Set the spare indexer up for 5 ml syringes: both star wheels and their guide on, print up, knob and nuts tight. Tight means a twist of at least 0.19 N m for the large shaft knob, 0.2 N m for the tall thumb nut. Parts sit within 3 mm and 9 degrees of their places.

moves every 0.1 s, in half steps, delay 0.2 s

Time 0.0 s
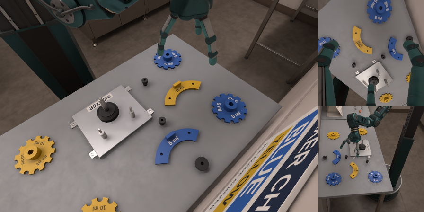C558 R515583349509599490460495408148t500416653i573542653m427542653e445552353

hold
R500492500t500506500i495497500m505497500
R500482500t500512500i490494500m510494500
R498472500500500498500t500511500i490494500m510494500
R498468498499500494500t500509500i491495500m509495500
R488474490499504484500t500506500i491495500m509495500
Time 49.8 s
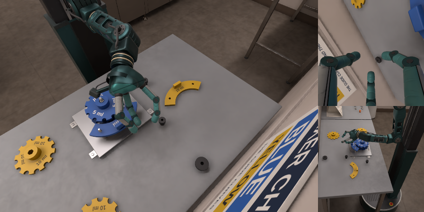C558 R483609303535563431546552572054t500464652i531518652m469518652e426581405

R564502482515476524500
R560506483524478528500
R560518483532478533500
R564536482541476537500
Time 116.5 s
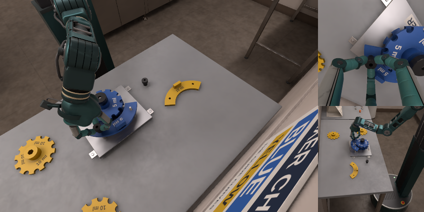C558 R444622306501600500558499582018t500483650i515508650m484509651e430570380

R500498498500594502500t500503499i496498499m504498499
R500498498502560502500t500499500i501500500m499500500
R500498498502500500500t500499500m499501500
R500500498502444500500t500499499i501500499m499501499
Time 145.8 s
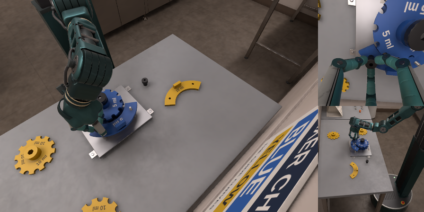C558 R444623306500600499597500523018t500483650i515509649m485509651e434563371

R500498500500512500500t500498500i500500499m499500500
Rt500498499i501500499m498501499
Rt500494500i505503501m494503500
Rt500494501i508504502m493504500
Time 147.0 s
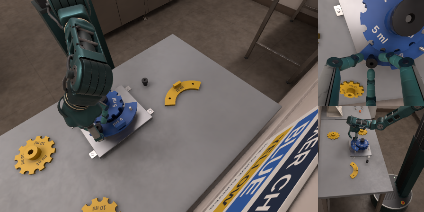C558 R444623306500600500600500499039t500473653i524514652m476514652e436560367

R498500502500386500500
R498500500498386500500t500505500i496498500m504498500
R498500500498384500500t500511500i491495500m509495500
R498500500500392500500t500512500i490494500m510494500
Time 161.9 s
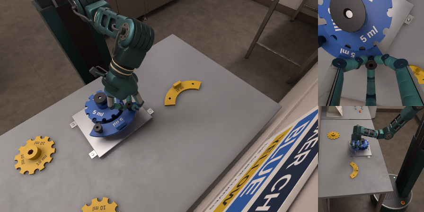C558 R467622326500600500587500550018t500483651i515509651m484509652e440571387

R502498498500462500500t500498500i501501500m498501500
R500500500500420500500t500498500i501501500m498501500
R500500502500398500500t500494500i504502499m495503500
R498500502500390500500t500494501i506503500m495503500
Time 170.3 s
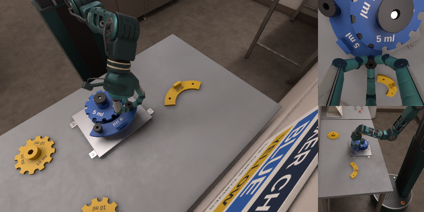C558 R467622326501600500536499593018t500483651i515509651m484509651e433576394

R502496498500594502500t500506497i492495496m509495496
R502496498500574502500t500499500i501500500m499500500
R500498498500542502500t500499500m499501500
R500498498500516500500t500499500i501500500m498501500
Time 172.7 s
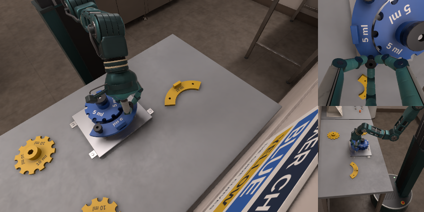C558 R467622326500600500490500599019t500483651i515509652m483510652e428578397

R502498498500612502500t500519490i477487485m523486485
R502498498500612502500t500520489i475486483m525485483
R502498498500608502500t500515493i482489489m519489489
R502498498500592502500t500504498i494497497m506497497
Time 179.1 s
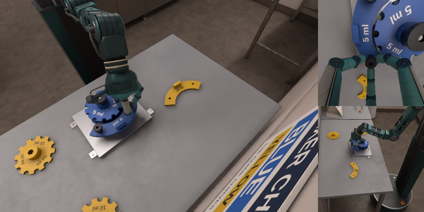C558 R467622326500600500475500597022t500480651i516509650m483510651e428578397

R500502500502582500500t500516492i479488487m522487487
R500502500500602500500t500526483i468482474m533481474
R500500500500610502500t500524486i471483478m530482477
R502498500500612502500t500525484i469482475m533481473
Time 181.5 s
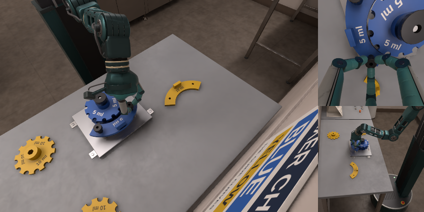C558 R467622326500600501499499600019t500483651i515509650m484509651e430577397

R502498500500612502500
R502498500500608502500t500519489i478487485m527484482
R502498498500592500500t500506498i493496497m509495496
R500498498500564500500t500499500i501500500m499500500
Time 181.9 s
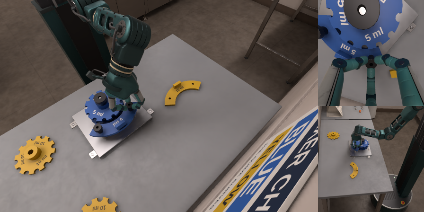C558 R467622326500600500578500563018t500484650i515509649m484509651e438572389

R500498498500508500500t500499500
R502500498500456500500t500498499i501500499m499501499
R502500500500418500500t500498499i501500499m498501499
R500500500500398500500t500495500i504502500m495503500
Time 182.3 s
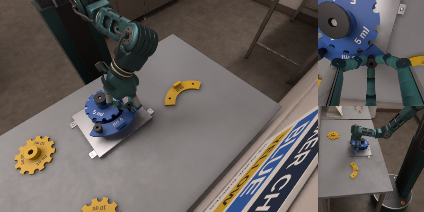C558 R467622326500600500592500539022t500481651i517510650m483510652e442568384

R498500502500390500500t500494501i506504502m494503501
R498500500500388498500t500500502i502501503m501500502
R500500500500388498500t500502501i495497502m502499501
R500500500500394498500t500503501i492496501m504498500
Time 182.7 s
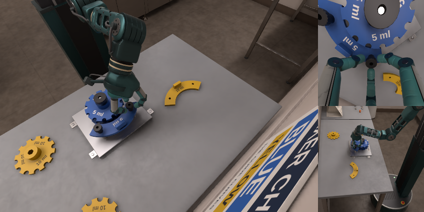C558 R467622326500600501543500590033t500476651i522513651m478513652e436574392

R498500500498410500500t500504500i496498500m505497500
R498500498498436500500t500504500i497498500
R500500498500490498500t500503499i494497498m504498498
R500502500502542498500t500509495i485491492m513492492
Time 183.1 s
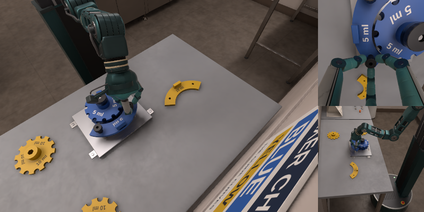C558 R467622326499600500475500597023t500480652i517510653m482510653e428578397

R500502502500582500500t500513493i480489488m520489488
R502500500500602502500t500509495i485492491m514492491
R502498500500610500500t500513493i481489488m519489488
R502498500500612500500t500516492i477487485m523486485
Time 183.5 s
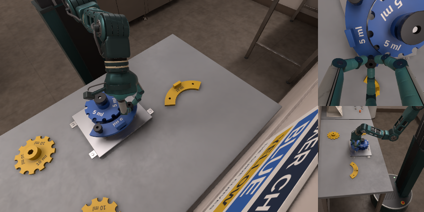C558 R467622326500600500509500600019t500483651i515508652m483510652e429577397

R502498498500612502500t500520489i472484480m528484480
R502498498500608502500t500515493i479488487m521488487
R502496498498594502500t500504498i494496497m507496497
R501496496500572502500t500499500i501500500m499500500
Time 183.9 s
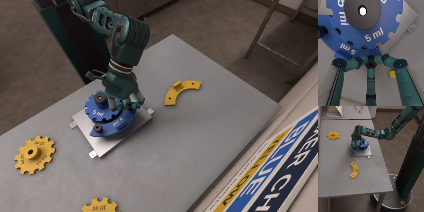C558 R467622327501600501577499564018t500484651i514508651m483510651e438573390

R501498496500540502500t500498500i501501500m499501500
Rt500498500i501501500m498501500
Rt500498500i501500500m498501500
Rt500494500i505503499m495503500
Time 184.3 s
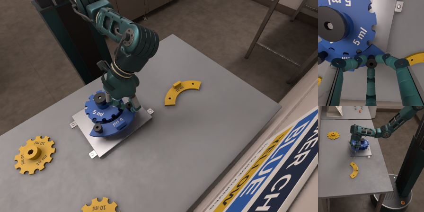C558 R467622326500600500596500527023t500482651i517510652m482510652e443567383

Rt500494501i506504499
Rt500494501i506504499
R500500502500494500500i503502501m498501501
R500500502500470500500
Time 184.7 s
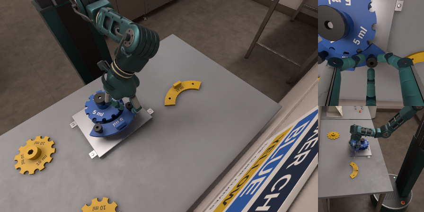C558 R467622326500600500596500527033t500476651i521512652m478513652e443567382

R498500502500440500500
R498500500500414500500
R500500500500398500500
R500500500500390498500
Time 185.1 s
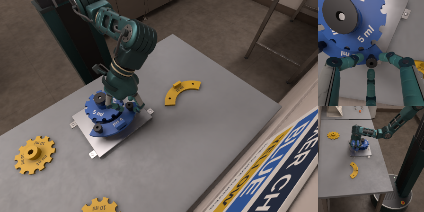C558 R467622326500600500589500546039t500473652i525514653m476514653e441569385

R498500500500388498500t500503501i496498500m504498500
R498500500500390500500t500509501i491495500m509495500
R500500500500396500500t500507500i493496500m505497500
R500500500500410498500t500506500i495497500m505497500
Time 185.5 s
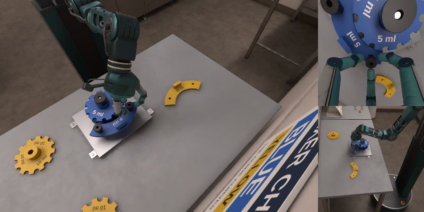C558 R467622326500600501522499597035t500475653i523513653m478513653e433575394

R498500500498440498500t500504498i495497497m505497497
R498500498498496498500t500510495i487493493m513492493
R498500500500548500500t500512494i485491491m516491491
R500498500502584500500t500510495i487493493m515492492
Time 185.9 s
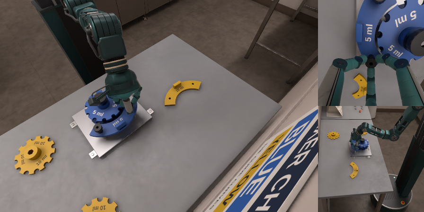C558 R467622326500600500471500596022t500481653i517510653m483510653e427578397

R500498500500604500500t500513494i484491491m518489490
R500498500500612500500t500516492i481489489m521488487
R502498500500612502500t500518491i478487486m524486484
R502498500500612502500t500518490i477487485m525485483
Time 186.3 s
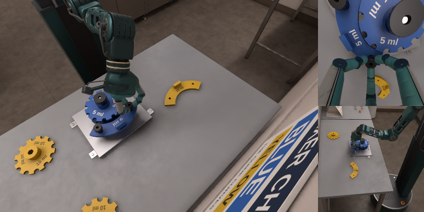C558 R467622326501600500530499595019t500483651i515509651m484509652e431576395

R502496500500606502500t500512494i485491491m517490490
R502496498500590502500t500503499i496498499m504498499
R502496498500558502500t500499500i501500500m499500500
R502496498500504500500t500498500i501500500m499501500
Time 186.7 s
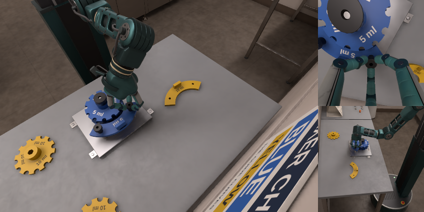C558 R467622326501600500588500547019t500483651i515509651m484509652e440571387

R500498498502454500500t500498499i501500499m498501499
R500500500502416500500t500498500i501500499m498501500
R500500500500396500500t500493500i505503499m494503500
R500502502500390500500i506504500
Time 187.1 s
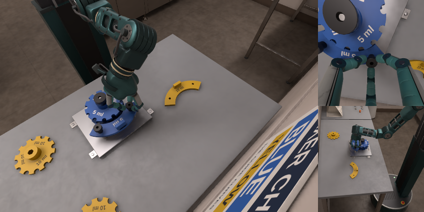C558 R467622326500600500589500546024t500481652i518511652m482510652e441569385

R498500502500388498500t500503501i498499501m503498501
R498500500500388498500t500503501m503498501
R498500500500394498500t500504500m504498500
R500500500498412498500t500504500i496498500m505497500
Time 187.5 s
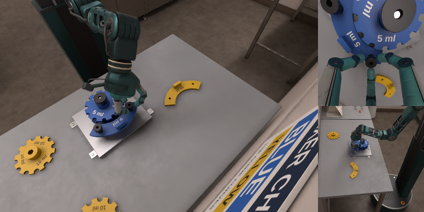C558 R467622326500600501532499595033t500476652i522513652m478513652e433575394

R500500500498442498500t500505498i495497497m507496497
R500500498500496500500t500514493i483490490m518489489
R498502500500548500500t500516491i479488487m521488486
R500500500500586500500t500517491i477487486m523487485
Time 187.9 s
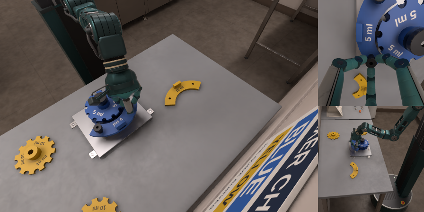C558 R467622326500600500470500595021t500482652i517510652m484510652e427578398

R500498500500604500500t500521488i473485481m527484480
R500498498500610500500t500523487i472484480m529483479
R500498498500610502500
R500498498500610502500
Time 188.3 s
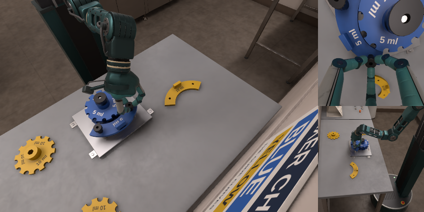C558 R467622326501600500531499595018t500483651i515509651m485509651e432576395

R500498498500606502500t500515492i481489488m520489488
R500498498500590500500t500504499i495497498m505497498
R498498498500560500500t500499500i501500500m499500500
R498498498502506500500t500499500m499501500
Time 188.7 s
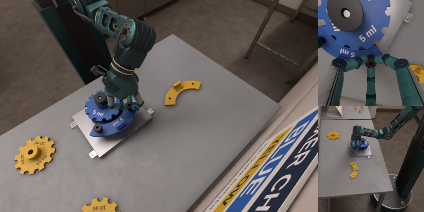C558 R467622326500600500588500548019t500482651i516509651m485509651e440571387

R500500498502452500500t500498499i501500499m499501499
R500500500502414500500t500498499i501500499m498501499
R498500502500396500500t500493500i504502499m494503500
R498500502500390500500t500493501i506503501
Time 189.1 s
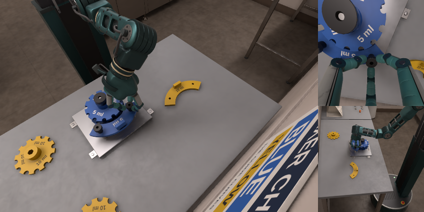C558 R467622326500600500589500546024t500480651i518511652m483510652e441569385

R500500500500390498500t500501501i499499501m502499501
R500500500500390498500t500506501m502499501
R498500500498394498500i497498501m503498501
R498500500498410498500t500504500i496498500m504498500
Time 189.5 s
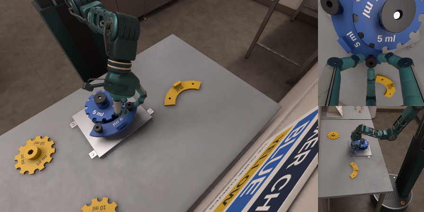C558 R467622326500600501523499597031t500476652i521512652m480512652e433575394

R500500500500440498500t500503500i496498500m504497500
R500502500500496500500t500507497i491495495m510494495
R498502500500548500500t500516491i479488487m522488486
R500502500500584500500i481489488m521488487
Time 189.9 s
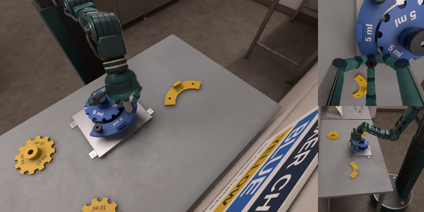C558 R467622326500600500470500595022t500482652i517510653m482510653e427578397

R500500500500604500500t500515493i483490490m519489489
R500498498500610500500t500518491i479488487m522487486
R500498498500612502500t500522488i475485483m527484481
R500498498500612502500t500523487i474485481m528483480
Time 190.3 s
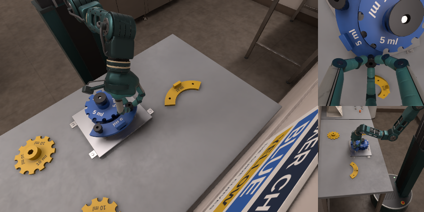C558 R467622326501600500531500595019t500483651i515509651m484509652e431576395

R500498498500606502500t500515492i482489489m519489488
R500498498500590500500t500504498i496497498m505497498
R500498498500568500500t500499500i501500500m499500500
R500498498502536500500t500499500i501501500m499501500
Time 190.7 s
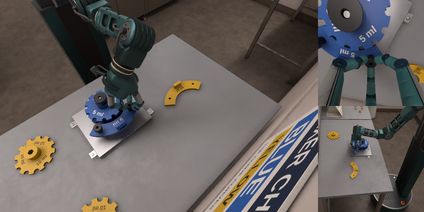C558 R467622326500600500588500548019t500483651i515509651m484509652e440571387

R500498498502512500500t500498500i501501500m499501500
Rt500498500i501501500m498501500
R500500500t500494500i505503500m495503500
Rt500493501i506503500m495503500
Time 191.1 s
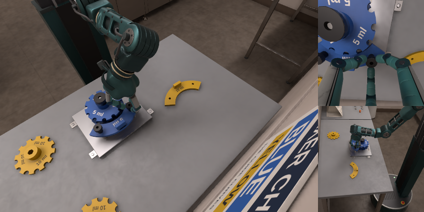C558 R467622326500600500597500526024t500481652i518510652m482510652e443567383

hold
R500502500m498501500
R500506500
R500506500500488500500t500499500
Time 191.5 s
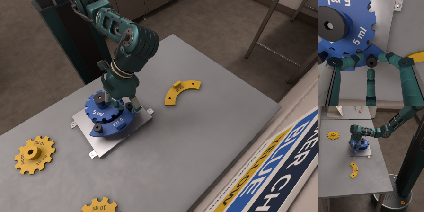C558 R467622326500600500597500526036t500474652i523513652m477513652e443567382

R500504500500464500500
R500502502500434500500
R500500502500410500500
R500500502500394500500
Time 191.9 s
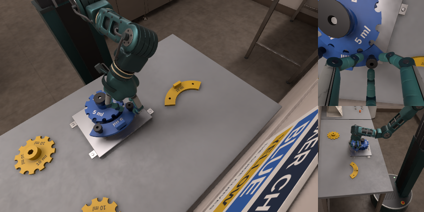C558 R467623326500600500593500537038t500473652i524514652m476514652e442568384

R500500500498390498500
R498500500498390498500t500505500i497498500m504498500
R498500500500390500500t500510500i492495500m509495500
R498500498500396500500t500503499i497498499m504498499
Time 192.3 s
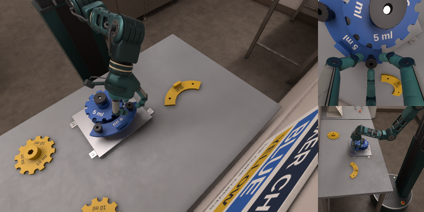C558 R467623326500600501538499593038t500473652i524514652m477514652e435574393

R498500498498414498500t500512494i484491492m516491492
R498500500498452498500t500504500i498499500m500500501
R498500500500508500500t500498502i504502502m498501501
R498500500502556500500t500507497i489494495m514492493
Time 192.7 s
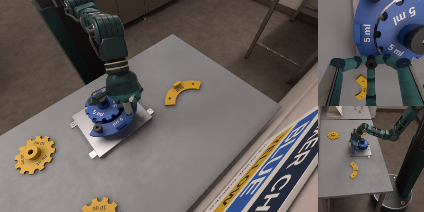C558 R467623326500600500472500596021t500482650i516509650m483510651e428578397

R498502500502590500500t500519488i475485483m528484480
R500500500500606500500t500526483i469482476m534480473
R500498500500610502500t500527483i469482475m534480472
R498498500500610502500m533481473
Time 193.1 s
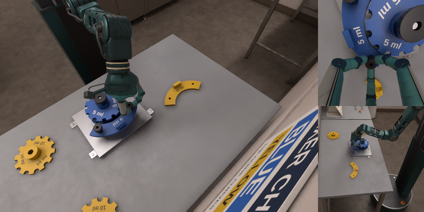C558 R467623326501600501515499599018t500483651i515509650m484509651e430577396

R498498500500612500500t500525484
R500496500498604500500t500515492i481489488m520488487
R500496500500586502500t500501499i498499499m502499499
R500496500500548502500t500499500i501500500m499500500
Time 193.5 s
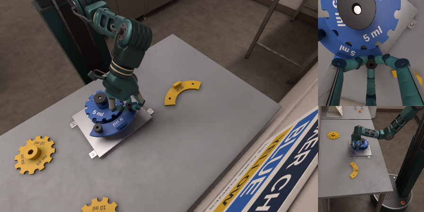C558 R467623326501600500581499559018t500483650i515509650m485509650e438572389

R500498500500494500500t500499500m499500500
R500498500500444500500t500499500i501500500m499500500
R500500500502410500500t500498500i501501500m498501500
R498500500500394500500t500496500i502501500m497502500
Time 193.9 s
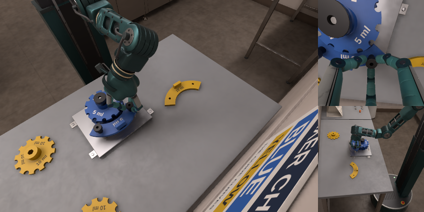C558 R467623326500600500593500537022t500481651i518510651m483510651e442568384

R498500500500388498500t500497500i502501500
R498500500500388498500t500501502i504502502m502499502
R498500500500388500500t500501502m502499501
R500500500498398498500t500502501m503498500
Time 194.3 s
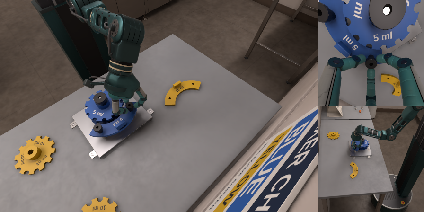C558 R467623326500600501547499588028t500477651i519511651m480511651e435574392

R500500500498414498500t500502500
R500500500498452498500t500507497i490494496m510494496
R500500500500506500500t500518491i477487487m522487486
R498502500502556500500t500526484i468481477m533481475
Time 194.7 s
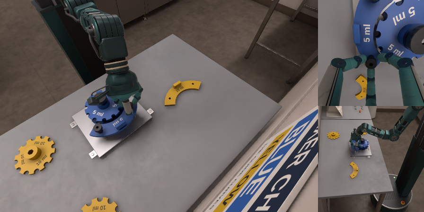C558 R467623326500600500472500596027t500480652i522513652m483510652e428578397

R498500500500590500500t500524486i474485482m531482477
R496498501500606500500t500520489i477487485m527484481
R496498501500612502500t500523487i473485482m530483478
R498498500500612502500t500525484i470483478m533481473
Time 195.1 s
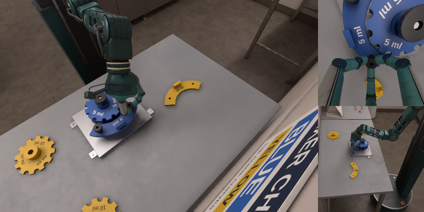C558 R468623326500600501505499600018t500483650i516509649m486508651e430577396

R498498502500612502500t500527483i469482476m534480471
R498498502500604500500t500515492i481489489m521488487
R498498502500586500500t500501499i498499499m502499499
R500498500500560502500t500499500i501500500m499500500
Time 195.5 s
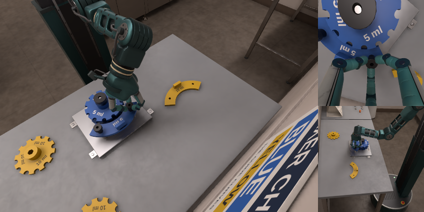C558 R467623326501600500581500558018t500484650i516509649m486508651e439572389

R500498500500530502500t500499500i501501500m499501500
Rt500499500i501501500m499501500
Rt500498500i501501500m499501500
Rt500493501i505503501m494503500
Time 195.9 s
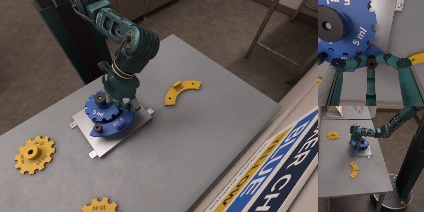C558 R467623326500600499597500526023t500481651i518510650m483510652e443567383

Rt500493501i506504501
Ri505503502m495503501
R500500500502482500500t500497501i502501502
R500500500502456500500i500500501
